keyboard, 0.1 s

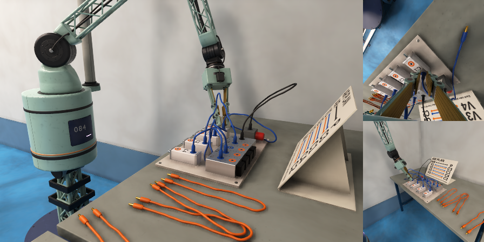R 184 328 1110, 10 86 -50, 98 0 20, 20. Base. Camera 1208, 0 29 96, 100 0 0

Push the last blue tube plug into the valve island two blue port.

> a1 r8 w4
